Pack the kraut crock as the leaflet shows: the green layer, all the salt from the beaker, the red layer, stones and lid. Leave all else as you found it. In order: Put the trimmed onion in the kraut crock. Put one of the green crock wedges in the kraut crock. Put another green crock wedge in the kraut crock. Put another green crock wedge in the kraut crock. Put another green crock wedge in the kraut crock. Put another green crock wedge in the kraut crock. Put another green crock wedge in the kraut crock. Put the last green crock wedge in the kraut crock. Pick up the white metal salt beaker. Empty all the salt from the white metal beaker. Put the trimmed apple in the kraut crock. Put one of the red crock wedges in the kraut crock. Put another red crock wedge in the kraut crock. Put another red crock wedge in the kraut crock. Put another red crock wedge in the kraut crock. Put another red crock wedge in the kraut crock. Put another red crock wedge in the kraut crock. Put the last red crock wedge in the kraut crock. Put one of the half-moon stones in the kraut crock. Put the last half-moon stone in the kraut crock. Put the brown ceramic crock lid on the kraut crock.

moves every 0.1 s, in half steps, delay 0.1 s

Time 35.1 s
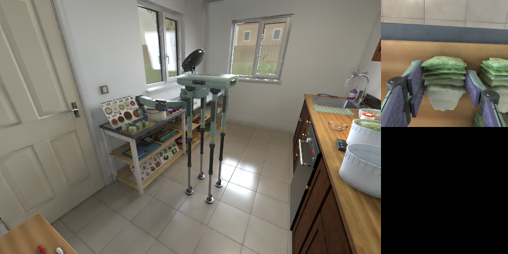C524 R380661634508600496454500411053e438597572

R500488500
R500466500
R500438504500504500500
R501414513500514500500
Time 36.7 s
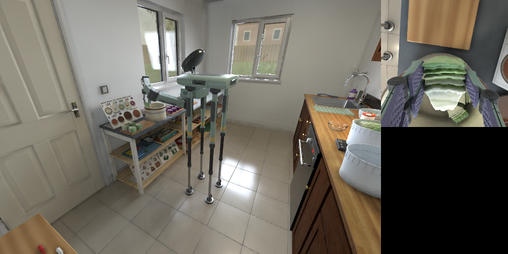C524 R381620680496600491413501550052e417581604

R501502576502566501500
R501502556500546500500
R502502533500528500500
R501500513
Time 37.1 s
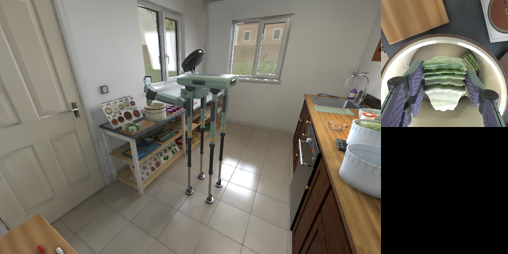C524 R382620692493600493437501578052e412583613

hold
hold
hold
R499522497
R495548496
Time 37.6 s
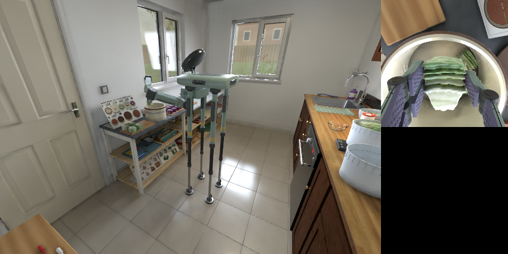C524 R382620693493600494438500578052e411584613

R492578494503500499500
R492598492
R492612492
R493610495
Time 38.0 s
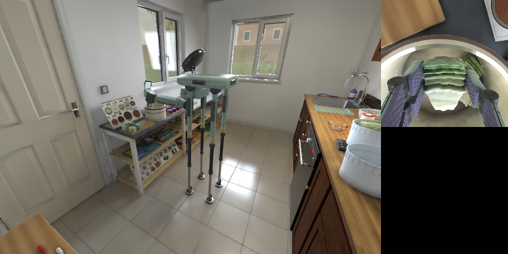C524 R380639691493600495438500578052e410594609

R497590497
R498564499
R500550500
R502540501
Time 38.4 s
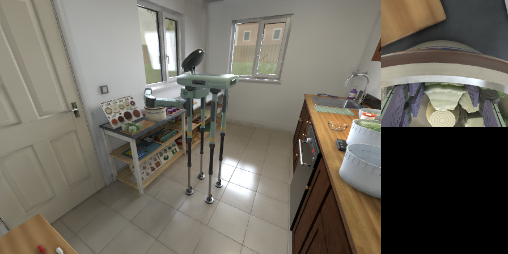C524 R379657691493600495438500578052e408602607

R500520500
hold
hold
R500502500500500500510
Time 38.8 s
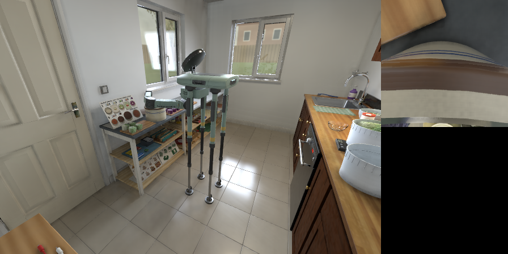C524 R380661691493600495438500578052e408603607

R500502500500500500507
hold
hold
R500486500
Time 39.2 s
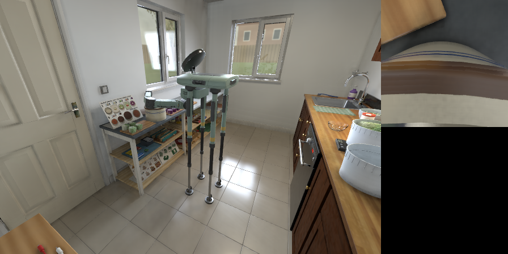C524 R379661691493600495438500578059e408603607

R500464500
R502434501
R506410502
R508390506
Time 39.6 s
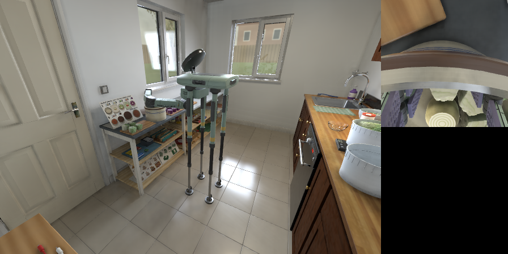C524 R380651691493600495438500578059e409597608

R508376506
R493394480500496500500
R468438437500490500500
R446474404498486499500
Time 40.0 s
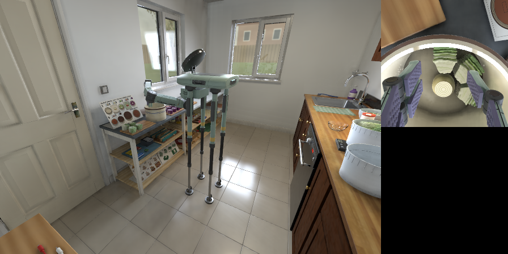C524 R379628688493600495436499577059e413587606

R437498390498482499500e533496442
R437512390501482498500e536492444
R435522389503482497500e533504446
R435532389507482494500
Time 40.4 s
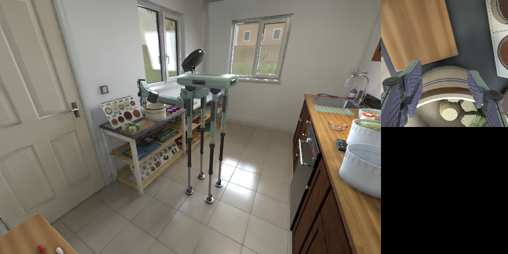C524 R366627665495600495427500569059e420587594

R439538395508482492500
R440542393509482495500
R439542395509482495500
R440542398509482495500
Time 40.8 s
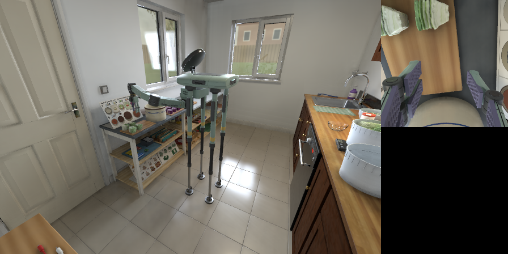C524 R353636642501600501419500558059e422594587

R442540400509482495500
R451534413506486496500
R464526435505490498500
R478516465502494501500
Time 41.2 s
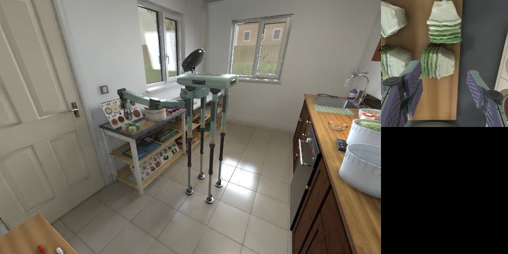C524 R341643622505600508412501548059e422600587

R490506487
hold
hold
hold
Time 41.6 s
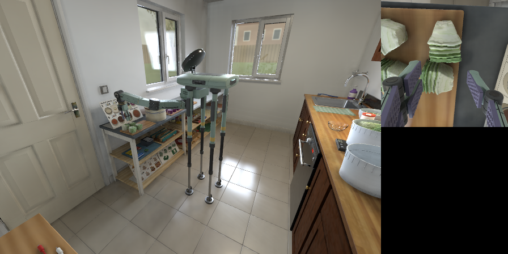C524 R339645619504600508412500547059e421600587

R494520489500498500509
R489540480500496500500
R489554478
R492556484500498500500
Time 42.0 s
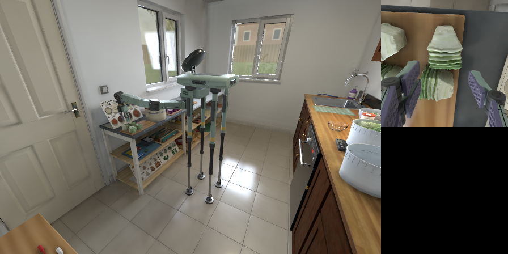C524 R338650616504600508411500545068e421604586

R495554491
R499544497
R502524501
R500506500
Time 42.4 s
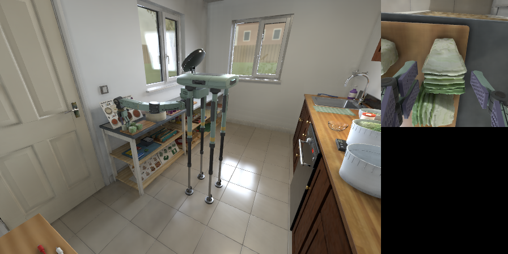C524 R337661615505600508411500545068e421608585

hold
hold
R500500500500500500472
hold
hold
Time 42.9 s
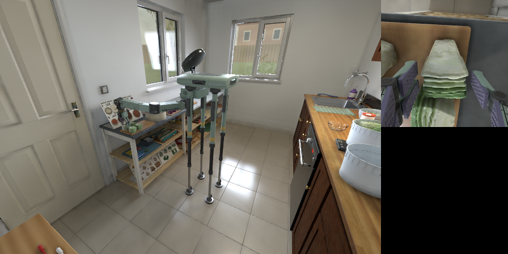C524 R337661615504600508411500545064e421608585

hold
hold
hold
hold
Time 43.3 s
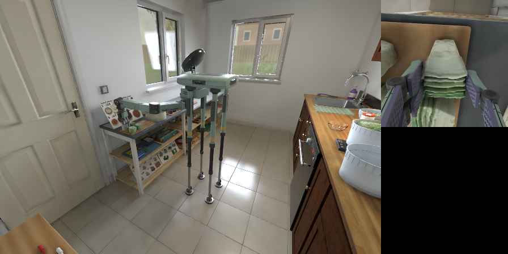C524 R337661615504600508410500545053e421608585

hold
R500488500
R500466500
R505438509
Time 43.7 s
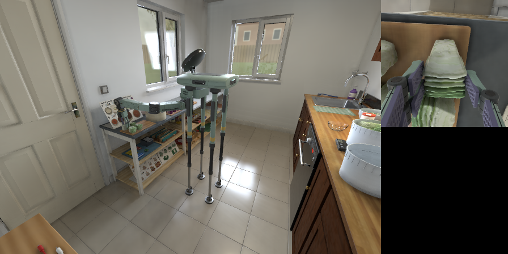C524 R337658615504600508410500545052e421607586

R514414523
R529414546
R546430573
R557446588500502500500
